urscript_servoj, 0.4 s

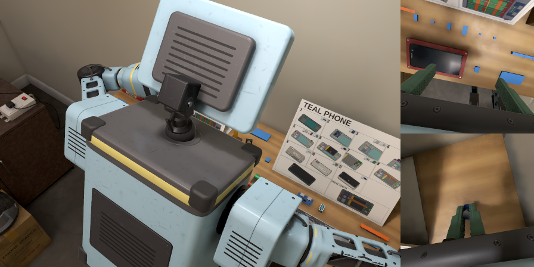R joints 87 72 -89 66 96 -41 -8, 537 -623 26, 44 -1 -90, 0 -100 1, 10. L joints 88 58 -69 134 82 -99 73, 354 239 156, 0 0 -100, 0 -100 0, 110. Torso joints 451. Base. Camera -297 -339 1075, 54 40 -75, 58 -81 -1
servoj([1.5170, 1.2560, -1.5594, 1.1536, 1.6701, -0.7105, -0.1454]) # right
rq_move(231) # right
servoj([1.5328, 1.0207, -1.2007, 2.3358, 1.4353, -1.7249, 1.2685]) # left
rq_move(0) # left
set_torso([0.451])
set_base([0.000, 0.000, 0.0000])

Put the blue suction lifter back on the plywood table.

servoj([1.5080, 1.2485, -1.5587, 1.1425, 1.6752, -0.7033, -0.1521]) # right
rq_move(255) # right
servoj([1.5331, 1.0197, -1.2010, 2.3349, 1.4352, -1.7252, 1.2685]) # left
